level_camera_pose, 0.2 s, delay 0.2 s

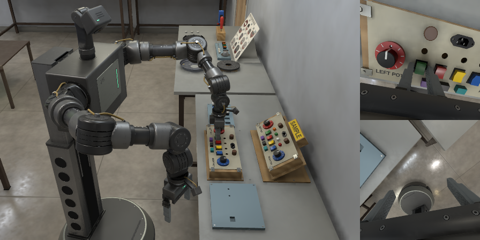R -4 890 829, 0 100 0, -54 0 -84, 110. L 191 1004 1409, 0 100 0, -2 0 -100, 26. Camera 1069, 0 54 84, 100 0 0
R499722457500600500446500416110 L548751602500600500498500400026

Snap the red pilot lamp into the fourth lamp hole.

L548744605
